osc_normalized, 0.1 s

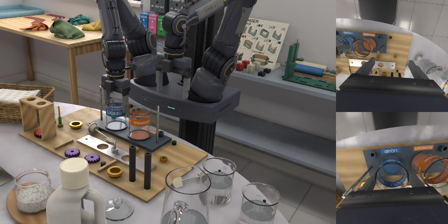R 381 -62 839, 0 0 -100, 0 100 0, 82. L 381 199 972, 0 0 -100, 0 100 0, 97. Base. Camera 1292 821 1385, -75 -52 -41, -59 81 5

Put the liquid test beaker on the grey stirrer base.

[0.000, 0.001, 0.000, -0.014, -0.008, -0.001, -0.75, 0.000, 0.000, 0.000, 0.000, 0.000, 0.000, -0.75, 0.000, 0.000, 0.000]
